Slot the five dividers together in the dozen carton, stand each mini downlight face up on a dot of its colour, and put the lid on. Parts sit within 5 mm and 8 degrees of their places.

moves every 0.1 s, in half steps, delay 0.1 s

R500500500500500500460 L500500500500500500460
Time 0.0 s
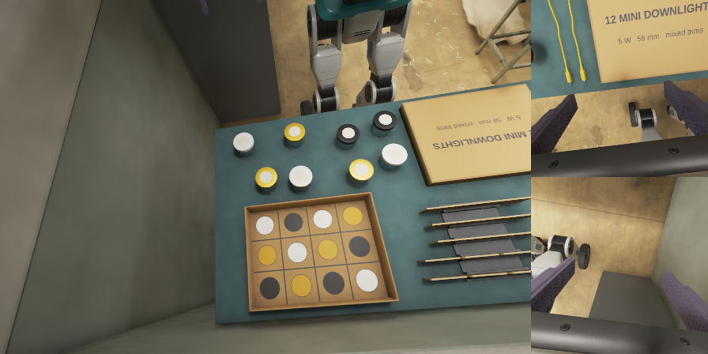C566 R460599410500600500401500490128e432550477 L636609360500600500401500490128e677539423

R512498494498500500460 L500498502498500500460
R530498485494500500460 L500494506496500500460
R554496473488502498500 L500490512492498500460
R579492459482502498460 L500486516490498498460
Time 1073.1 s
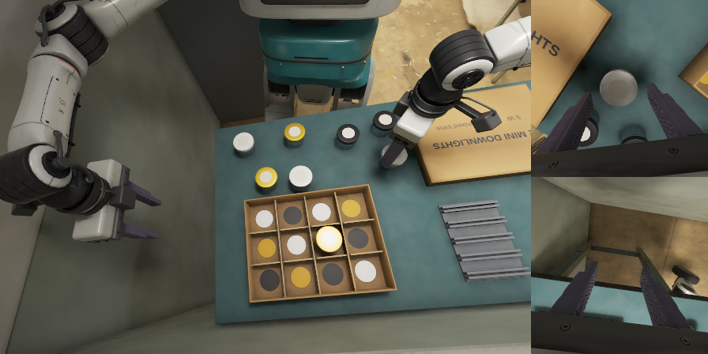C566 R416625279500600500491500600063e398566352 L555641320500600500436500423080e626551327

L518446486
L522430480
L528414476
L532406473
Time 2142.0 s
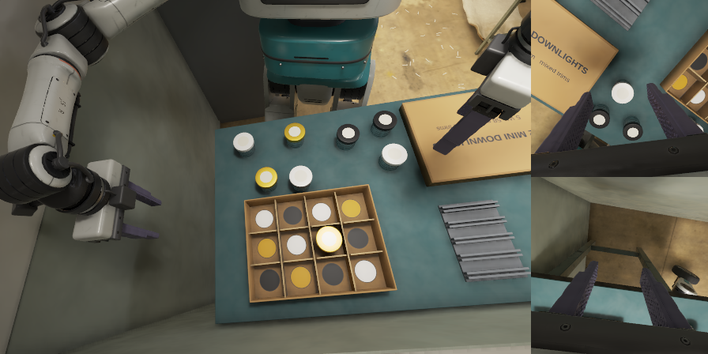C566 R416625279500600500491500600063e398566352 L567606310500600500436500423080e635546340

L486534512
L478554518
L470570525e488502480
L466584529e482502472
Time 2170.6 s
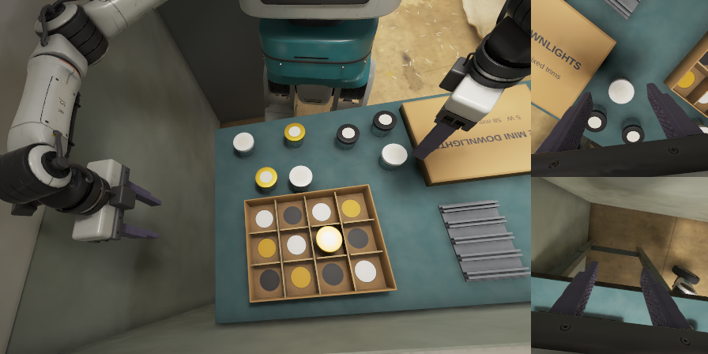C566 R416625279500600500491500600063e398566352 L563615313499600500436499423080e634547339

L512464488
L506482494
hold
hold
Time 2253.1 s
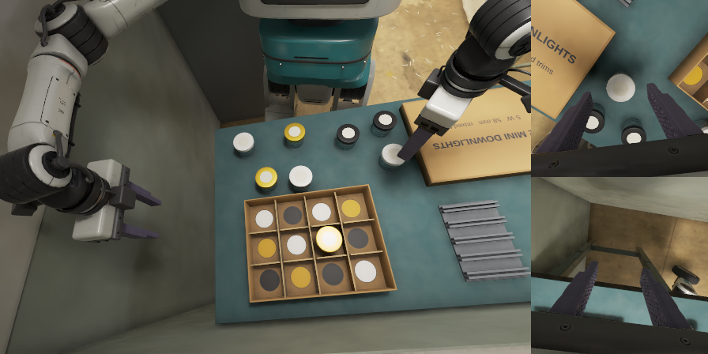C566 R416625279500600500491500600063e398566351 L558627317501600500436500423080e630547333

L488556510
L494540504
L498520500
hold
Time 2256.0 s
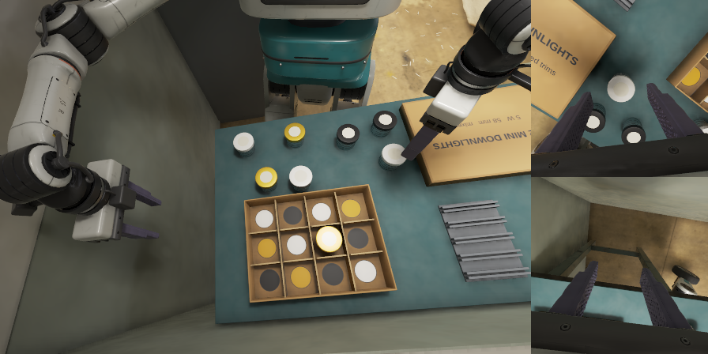C566 R416625279500600500491500600063e398566351 L559624316501600500436501423080e632547335

L480574518e479514470
L488556510
L494538506
L498520502
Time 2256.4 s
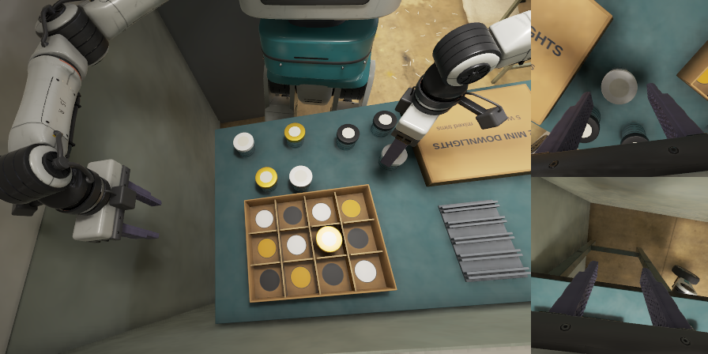C566 R416625279500600500491500600063e398566351 L555639320500600500436500423080e626549328

Le504512500
hold
hold
L506484496
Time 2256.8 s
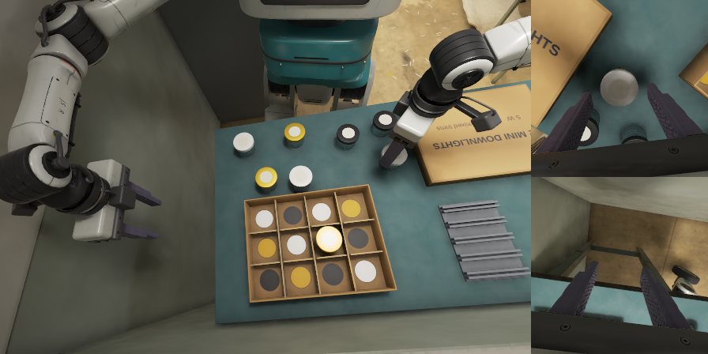C566 R416625279500600500491500600063e398566351 L555641320500600500436500423080e626552327

L510466490
L518446484
L524430480
L530414475
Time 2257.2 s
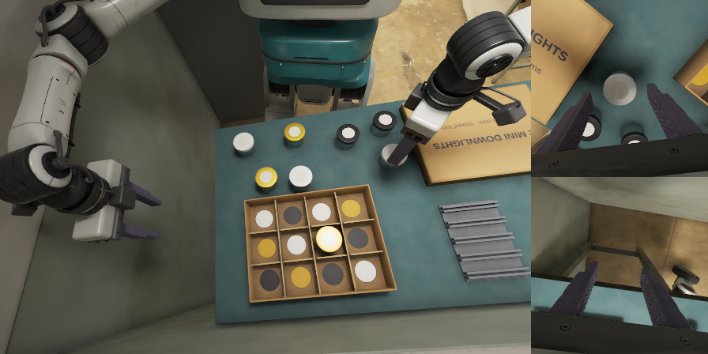C566 R416625279500600500491500600063e398566352 L558632317500600500436500423080e629550331

L532406473e521480536
L530412477
L524424480
L518446484
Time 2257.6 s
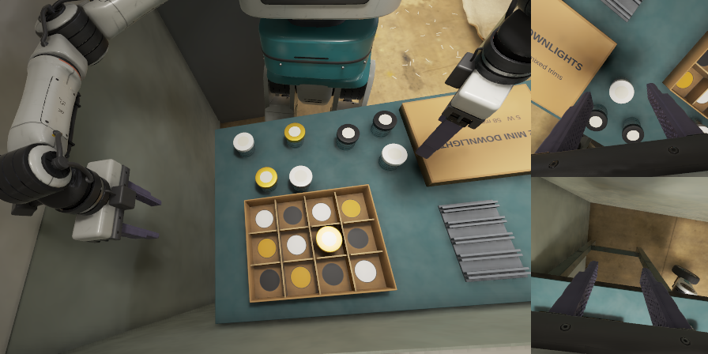C566 R416625279500600500491500600063e398566351 L564612312499600500436499423080e634548339

L512464490
L506482496
hold
hold
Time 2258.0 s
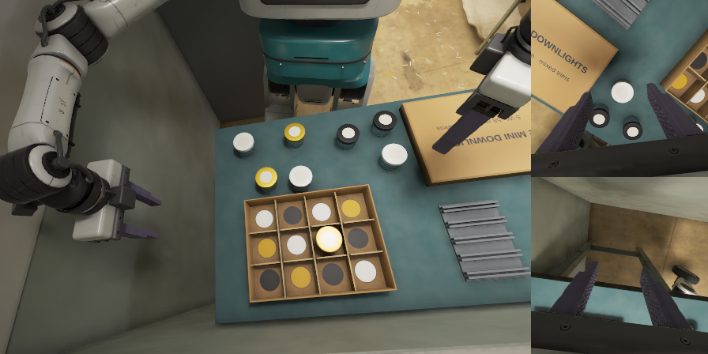C566 R416625279500600500491500600063e398566351 L566606310500600500436500423080e635546340

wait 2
L494516504
L488532510
L478554518
L470570525
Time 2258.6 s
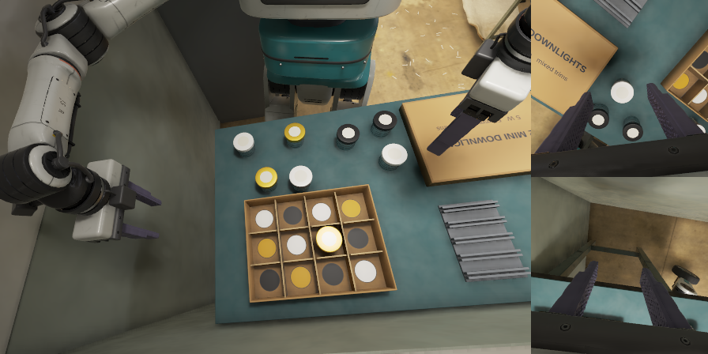C566 R416625279500600500491500600063e398566352 L565609311500600500436500423080e635547339

L466584529e482504472
L466592529e475504466
L470586525e475510464
L478574518e479518468
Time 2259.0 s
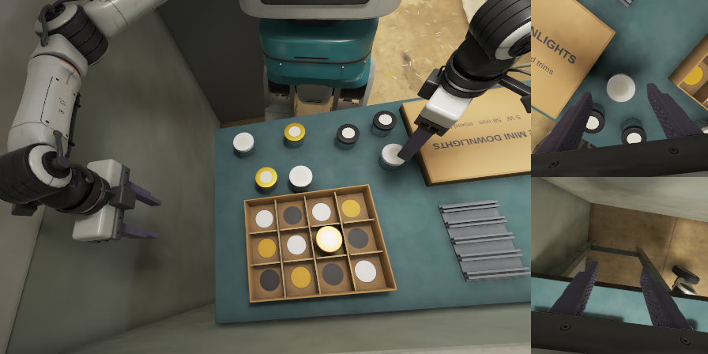C566 R416625279500600500491500600063e398566351 L558627317501600500436500423080e630548333

L488556510e486514478
L494538504
L498518500
L500506500
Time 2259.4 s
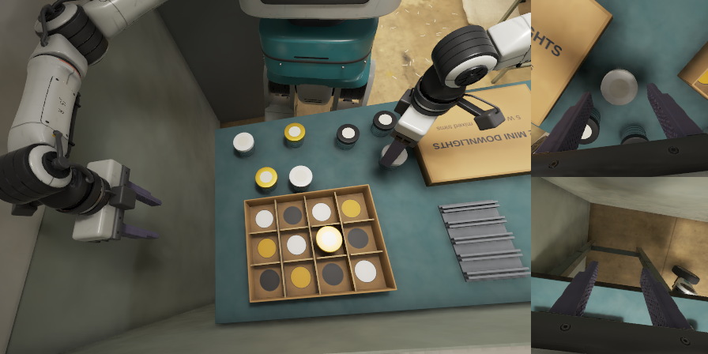C566 R416625279500600500491500600063e398566351 L555640320500600500436500423080e626551327

hold
hold
L506484496
L512466490
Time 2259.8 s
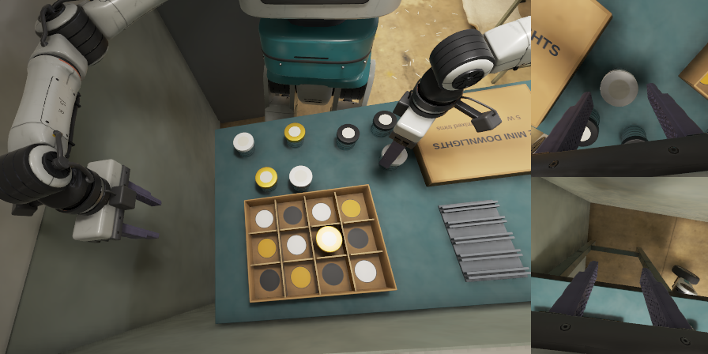C566 R416625279500600500491500600063e398566352 L555641320500600500436500423080e626551327

L518446484
L522430480
L528414478
L532406475
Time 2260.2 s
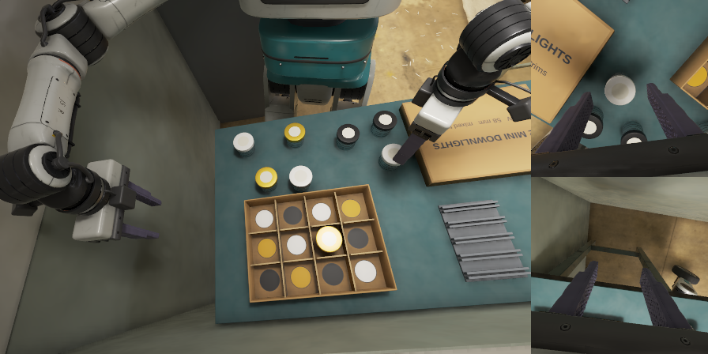C566 R416625279500600500491500600063e398566352 L559627316500600500436500423080e631550333

L530412475e514484528
L526426480e508484520
L520444484e504488512
L512464490e500492504
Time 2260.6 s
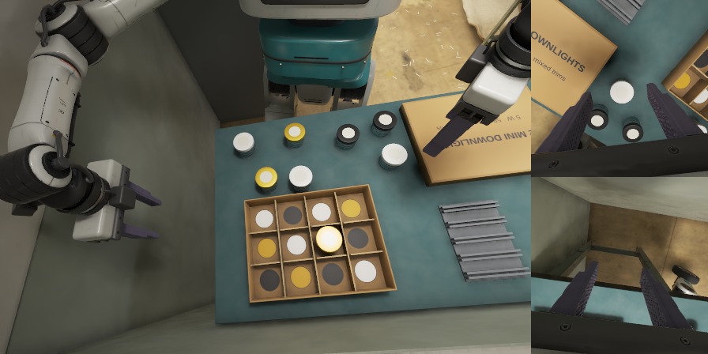C566 R416625279500600500491500600063e398566352 L565609311499600500436500423080e635547340

L506482494e500494502
hold
hold
hold
L494516506
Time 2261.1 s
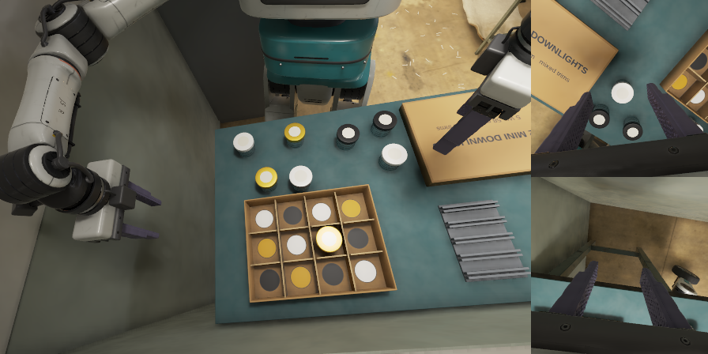C566 R416625279500600500491500600063e398566352 L567606310500600500436500423080e635546340

L486534512
L476554518
L470570525
L466584529
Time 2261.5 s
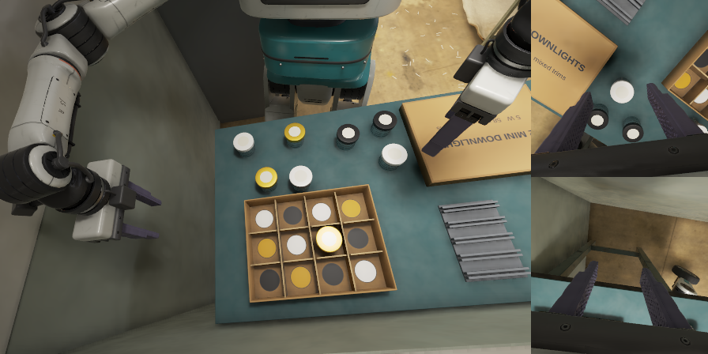C566 R416625279500600500491500600063e398566351 L564613313500600500436500423080e634547338

L464592529e475506464
L470586525e473506464
L478574518e477512468
L488556510e486514478
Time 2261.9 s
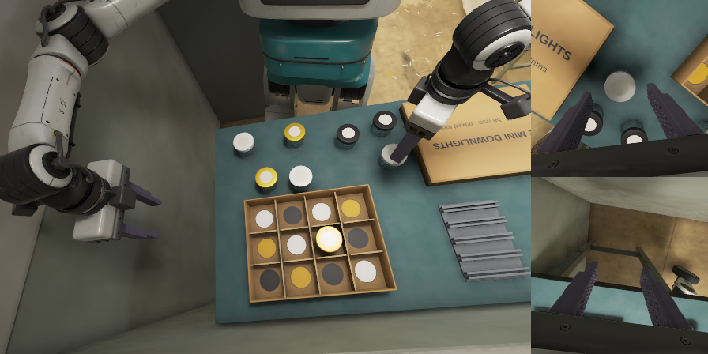C566 R416625279500600500491500600063e398566351 L557632318501600500436501423080e629548331

L496538504
L498520502
hold
hold
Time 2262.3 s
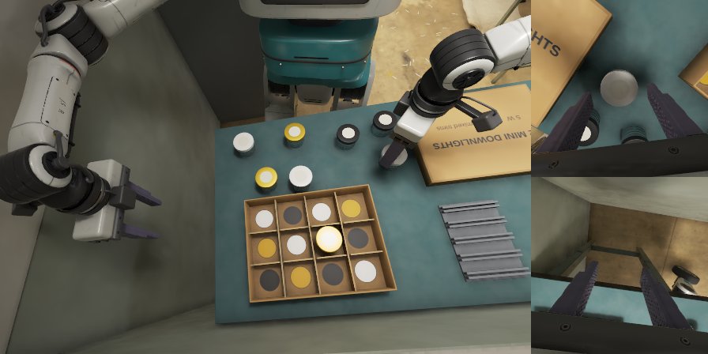C566 R416625279500600500491500600063e398566351 L555641320500600500436500423080e626551327

L500498498
L502496498
L506484496
L510468492
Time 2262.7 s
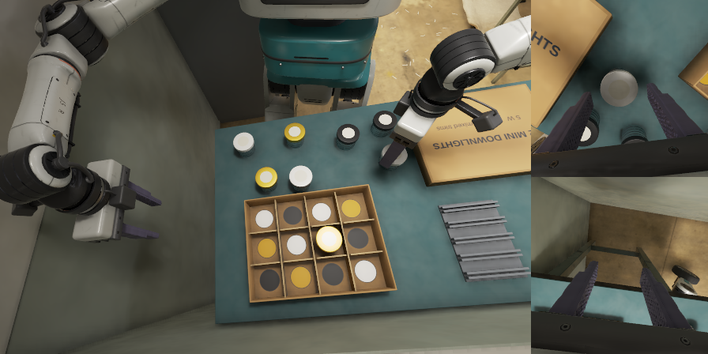C566 R416625279500600500491500600063e398566352 L555640320500600500436500423080e626551327

L518448486
L524430480
L528414476
L532406473e521484536
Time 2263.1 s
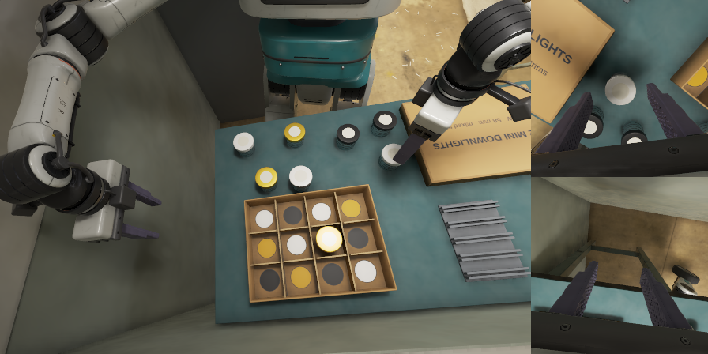C566 R416625279500600500491500600063e398566352 L559627316500600500436500423080e631550333

L530412475e515480530
L524426480
L518446484
L514464490
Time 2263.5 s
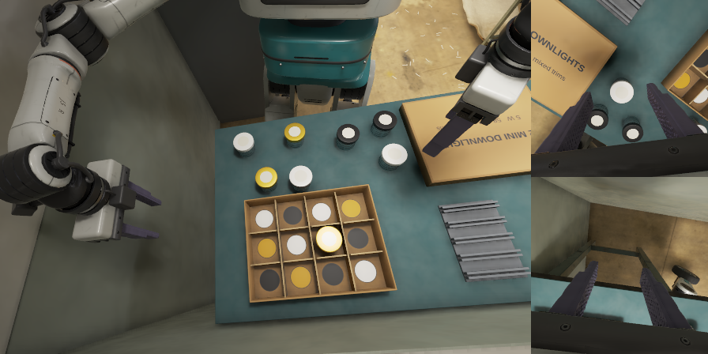C566 R416625279500600500491500600063e398566352 L565609311499600500436500423080e635547340

L506482496
L502494498
hold
hold
L494516506
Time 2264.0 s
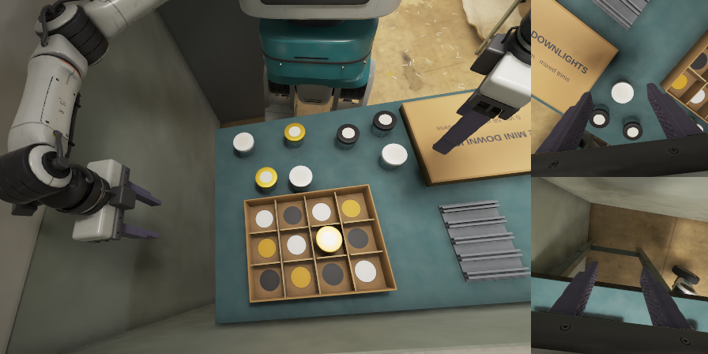C566 R416625279500600500491500600063e398566352 L566606310500600500436500423080e635546340

L486534512
L478554518
L470570523
L466584527
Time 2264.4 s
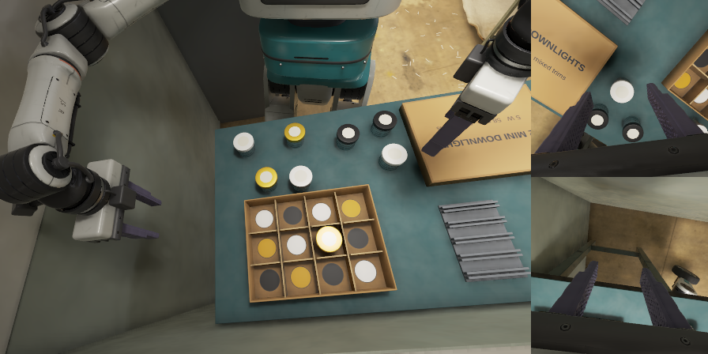C566 R416625279500600500491500600063e398566351 L564613313500600500436500423080e634547339

L464592529e475504464
L470586525e477504466
L478574518
L488556510
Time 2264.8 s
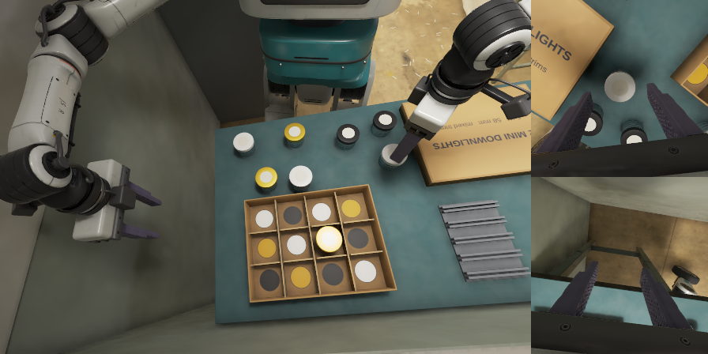C566 R416625279500600500491500600063e398566351 L557632318501600500436500423080e629548331

L496538506
L498520502
hold
hold
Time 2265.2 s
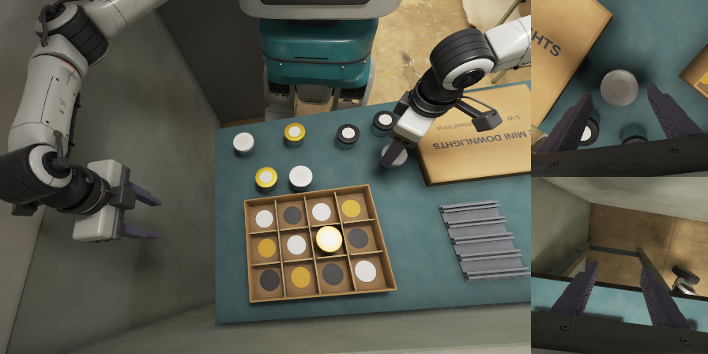C566 R416625279500600500491500600063e398566351 L555641320500600500436500423080e626551327

hold
hold
L506484496
L512466490
L518448486
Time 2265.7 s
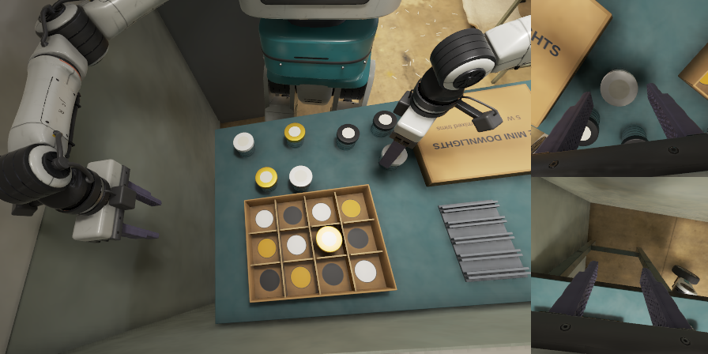C566 R416625279500600500491500600063e398566352 L555639320500600500436500423080e627551328

L524430482
L528414476e525484538
L532406473e521482536
L530412475e514486528
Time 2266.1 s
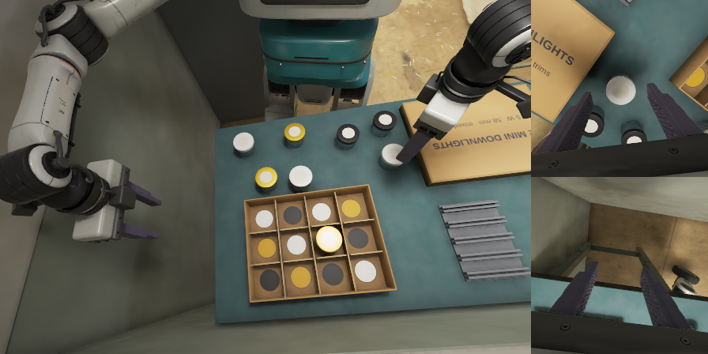C566 R416625279500600500491500600063e398566352 L560625315500600500436500423080e632549335

L526426480e508488518
L518444484
L512464490
L506482494
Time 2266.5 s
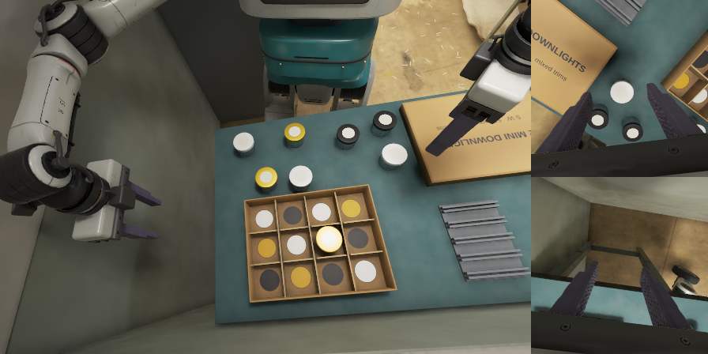C566 R416625279500600500491500600063e398566352 L566608311499600500436500423080e635546340

hold
hold
hold
L494516506
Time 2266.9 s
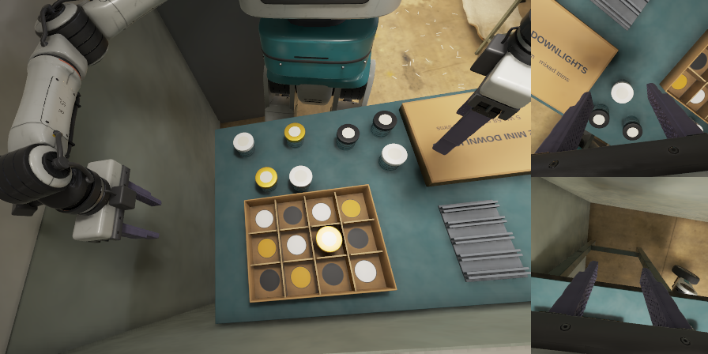C566 R416625279500600500491500600063e398566352 L566606310500600500436500423080e635546340

L486534512
L478554518
L470570525
L466584529e482504472
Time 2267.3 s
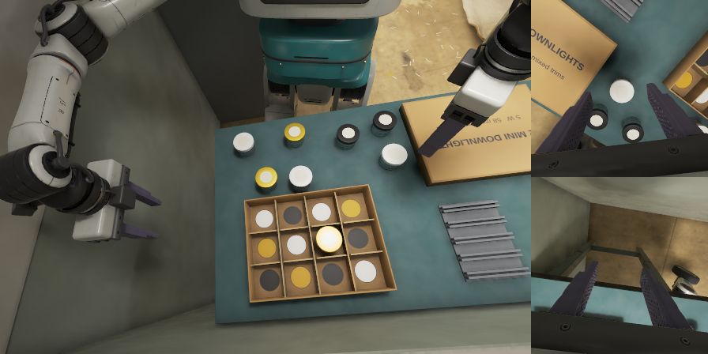C566 R416625279500600500491500600063e398566352 L563615313500600500436500423080e634547338

L466592529e475504466
L472586524e473510464
L478574518e479514468
L486556510
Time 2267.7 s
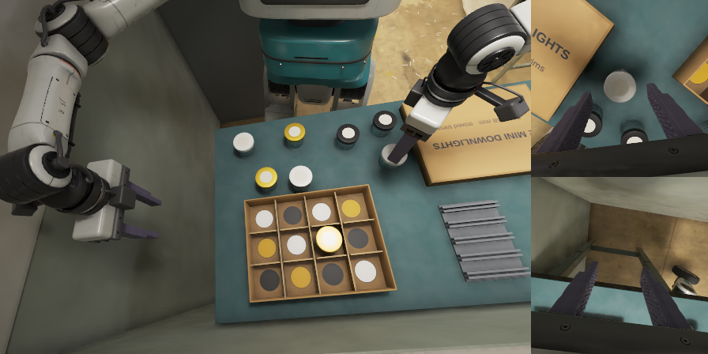C566 R416625279500600500491500600063e398566352 L556634319501600500436501423080e629548331

L494538506
L498520502
hold
hold
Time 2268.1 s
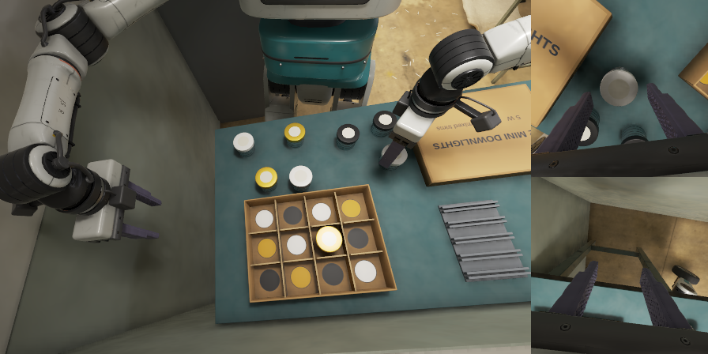C566 R416625279500600500491500600063e398566351 L555641320500600500436500423080e626550327

hold
L506484496
L512466490
L518446484
L524430482
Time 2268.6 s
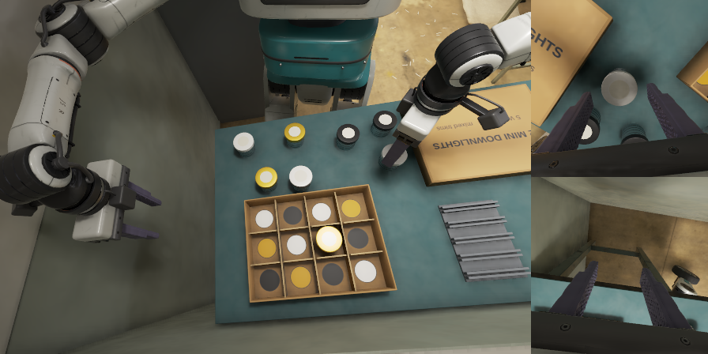C566 R416625279500600500491500600063e398566351 L556637319500600500436500423080e628550329

L528414476e529484540
L532406473e521484536
L530412475e516488528
L526426480e508488518
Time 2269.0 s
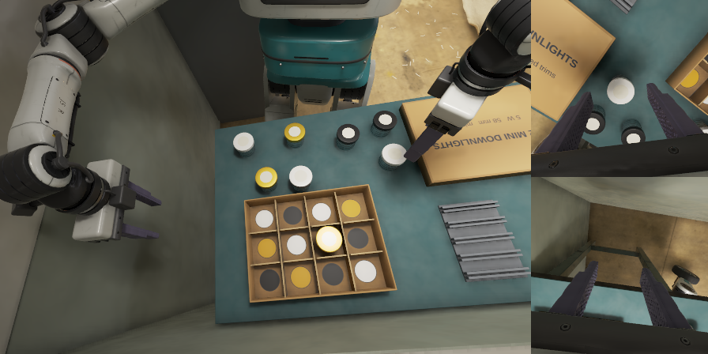C566 R416625279500600500491500600063e398566351 L562619314499600500436499423080e634547338

L518446484
L512464490
L506482496
hold
